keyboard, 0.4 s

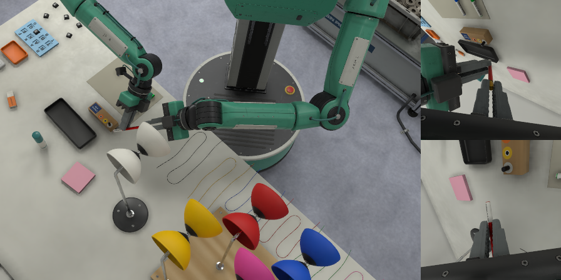R -187 1334 631, -35 75 -56, 49 65 57, 6. L -108 1289 611, -83 55 8, 19 41 -89, 6. Camera 1437, 5 91 40, 100 -6 0

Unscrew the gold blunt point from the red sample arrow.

R> x6 L> r1 i43 q27 l4 x6
